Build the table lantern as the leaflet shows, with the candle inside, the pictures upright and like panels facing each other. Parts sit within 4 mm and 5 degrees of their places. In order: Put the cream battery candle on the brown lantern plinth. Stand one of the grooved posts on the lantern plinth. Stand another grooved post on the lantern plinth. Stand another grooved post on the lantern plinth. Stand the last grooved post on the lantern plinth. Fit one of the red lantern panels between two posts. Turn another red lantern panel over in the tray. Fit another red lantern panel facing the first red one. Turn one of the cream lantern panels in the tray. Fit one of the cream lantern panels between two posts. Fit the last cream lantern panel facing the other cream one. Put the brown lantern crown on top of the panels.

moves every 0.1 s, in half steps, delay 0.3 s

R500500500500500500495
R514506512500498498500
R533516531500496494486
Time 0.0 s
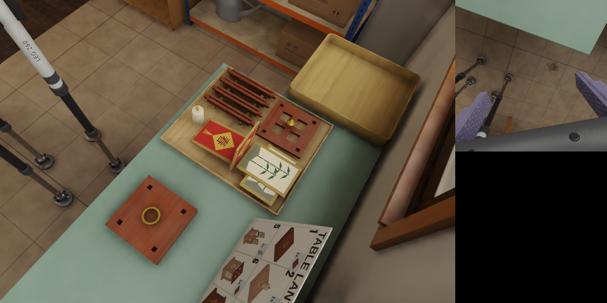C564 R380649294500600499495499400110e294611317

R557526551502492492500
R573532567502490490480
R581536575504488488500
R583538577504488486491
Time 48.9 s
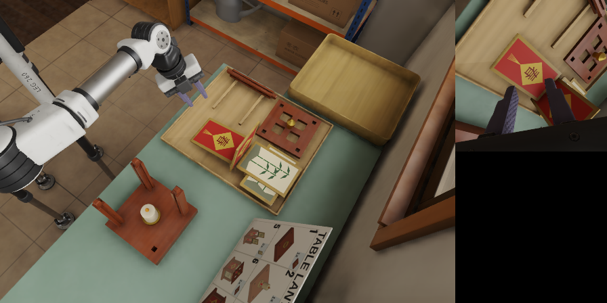C564 R489673380540592496585465540035e412617304

R528536597468482495500
R528536597470482495500
R528536597470480493500
R530538595470480493500
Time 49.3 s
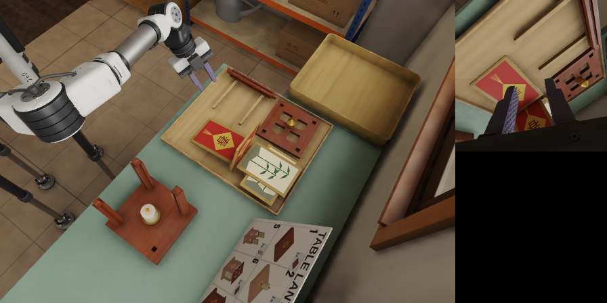C564 R495681400545587481577473558035e425617328

R530538595470482493500
R532542593470482495500
R534544587470482495500
R533542565476486496500
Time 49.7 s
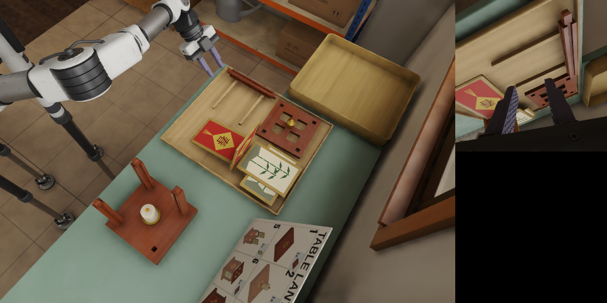C564 R501688420552580469567485573035e432622355

R531538543484490496500
R526530516492494498500
R518524500
R512514492
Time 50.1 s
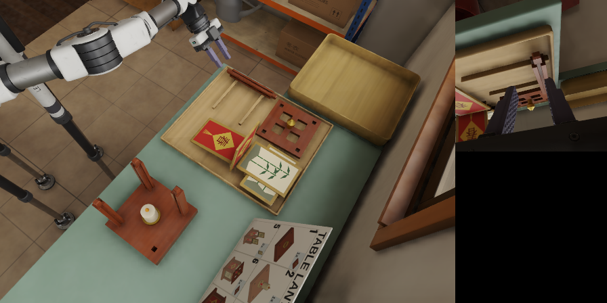C564 R508696437558571460559498581035e431633381

hold
hold
hold
R510512492
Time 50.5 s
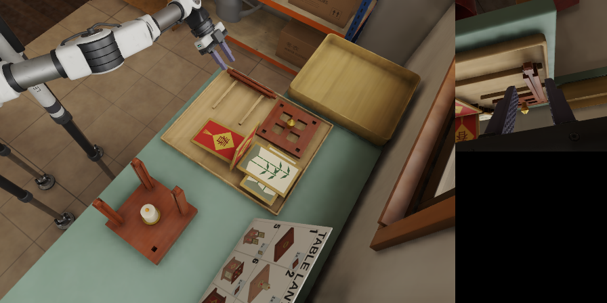C564 R511701437559570460557499582035e430638387

R520526486500498498500
R526534482
R526532482
R520524486
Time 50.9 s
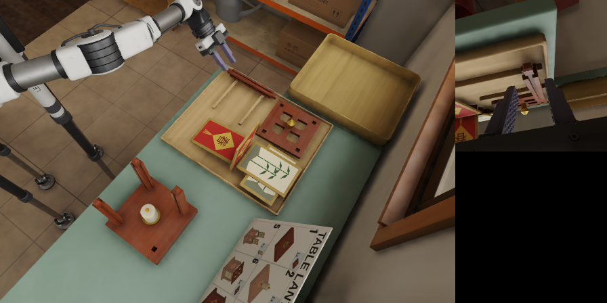C564 R513702436559570460557499582035e430639386

R514516490
R506508494
R502502498
hold
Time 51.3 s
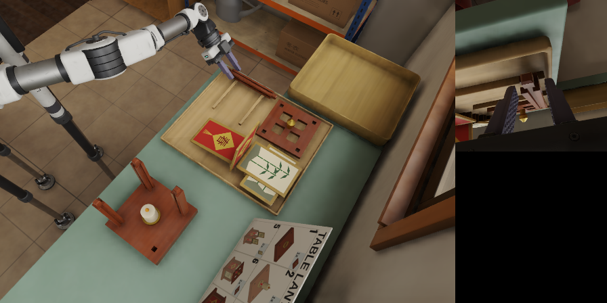C564 R518708433560570460556499583035e430644386

R500500500500500500464
hold
R500500500
hold
hold
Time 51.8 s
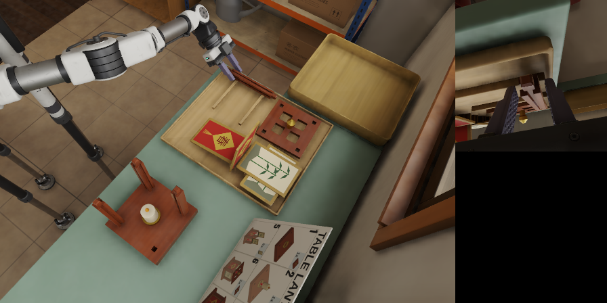C564 R518709433560570460556499583035e430644386

hold
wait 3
R500476500
R498452500500502500500
R494440490502506498500
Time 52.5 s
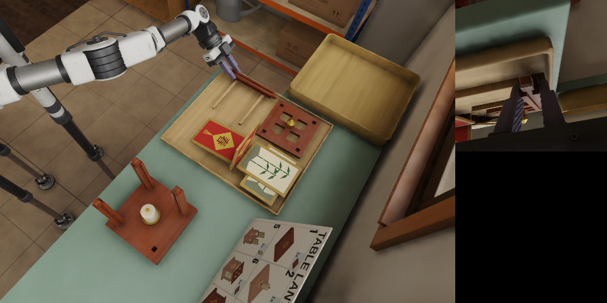C564 R518709433560570460556499583021e430644386

R488442480506510494500
R479442464512518490500
R469440451518524486500
R463444445520528484500
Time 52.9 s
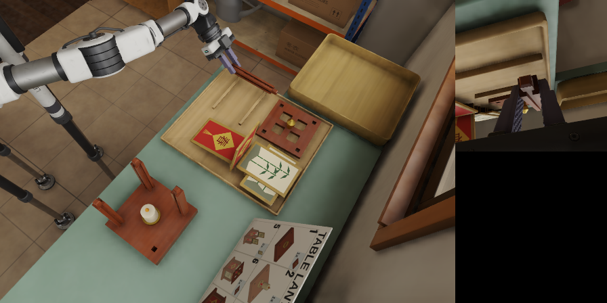C564 R517699431559570460559497581021e431640385

R463448443520530484500
R463452443520530484500
R463454443522530484500
R463456443522530484500
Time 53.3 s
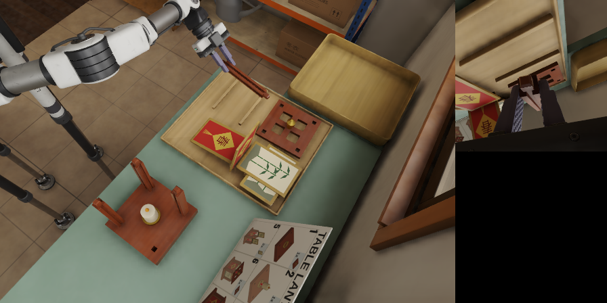C564 R511688422560569459570481569021e432628371

R463456441520530484500
R463456441520528484500e491486428
R463456441520528482500e491496424
R465456439520530482500
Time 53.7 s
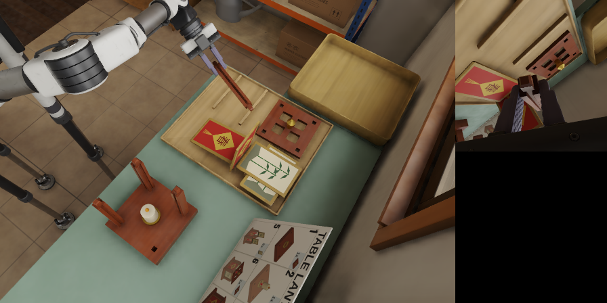C564 R503678410559569457579463548021e431619357

R465456439520530484500
R465456439520530484500
R465456437522530484500
R465456437522530484500
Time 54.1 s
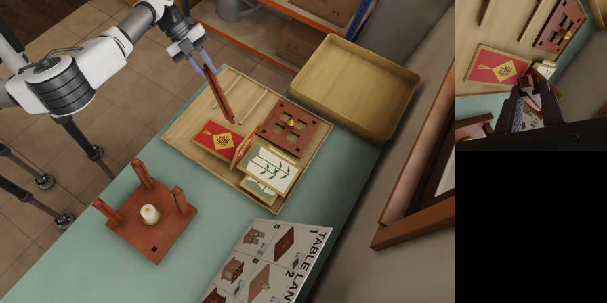C564 R495669397558568456581447525021e428615342

R465456435520528482500
R467456435520528482500
R467458435520530484500
R469462433520530484500
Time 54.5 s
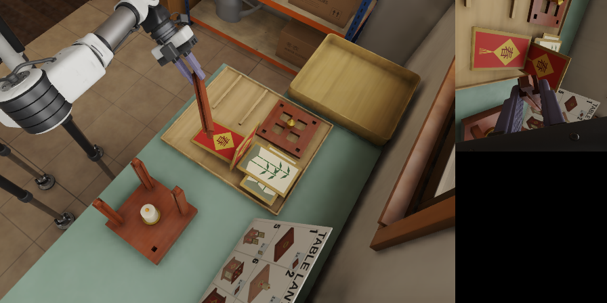C564 R488660384557569455577436499021e422609328

R469464431520528484500
R471466429520528484500e457500437
R473468430520528482500
R475474428520528482500
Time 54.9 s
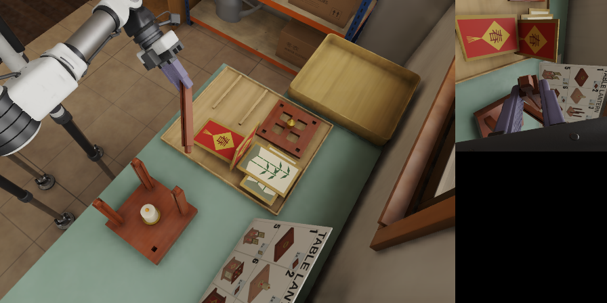C564 R481652371556569454565429474021e414605316

R477476426520528482500
R477478424520528482500
R479480424520528482500
R481484424520526482500
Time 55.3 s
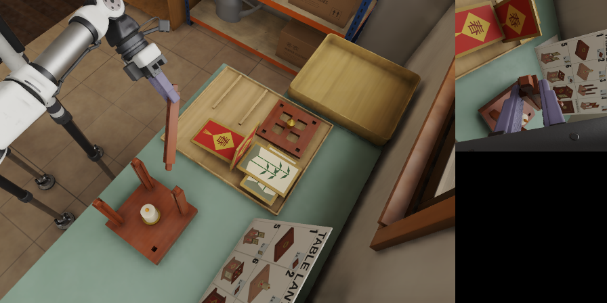C564 R475646356556569454549428451021e404605302

R483488422522526482500
R483492422522528482500
R483496424522528484500
R485500426522526484500
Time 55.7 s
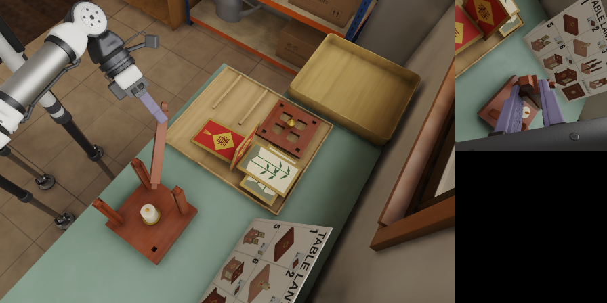C564 R471642340556569454528432433021e392608291

R485506426520526482500
R487508430520526482500e443526465
R489512432522526482500
R489516434522526482500
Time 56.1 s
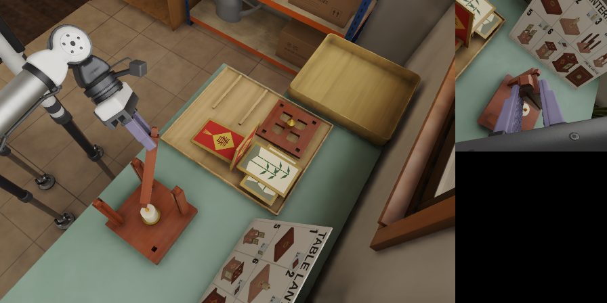C564 R467642324555570455506443418021e380614281

R489520436522526482500
R489524438522526482500
R491526440524526482500
R491530440522524482500
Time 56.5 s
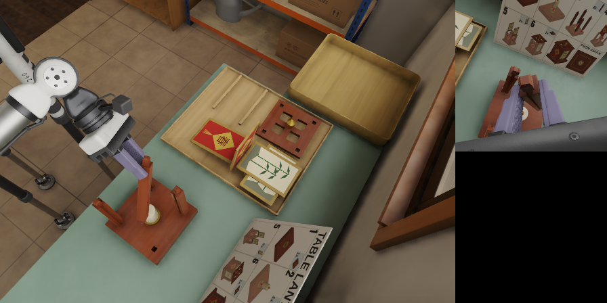C564 R465645309556570456483457411021e369621274

R493532442522524482500
R493532444522524484500
R493532446522524484500
R493534450518522486500
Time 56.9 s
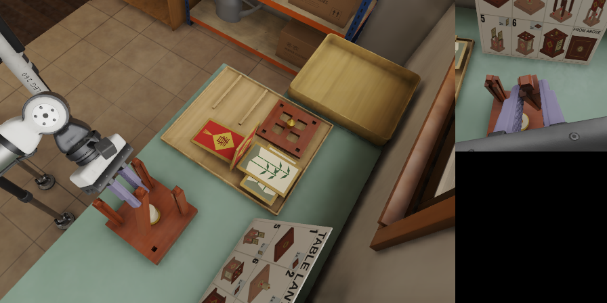C564 R463651296557570457463476410021e360631269

R493534458516518486500
R496532472510512492500
R498526486506506496500
R500514496
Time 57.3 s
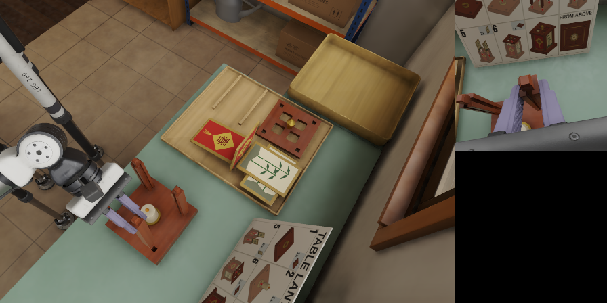C564 R462658285558570459447494416021e352642267

hold
R498500500
hold
R500500500
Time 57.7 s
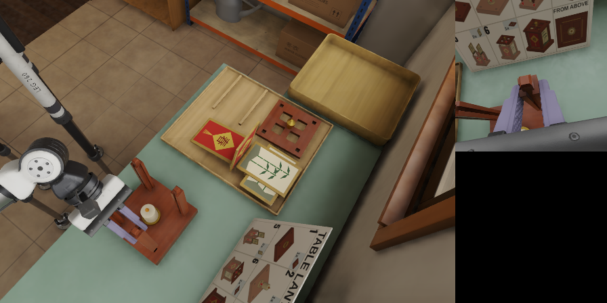C564 R461662282558570459443499418021e349647267

hold
R500508500
R500520498
R500528498
R500528500
R500524502502502500500
R500522500
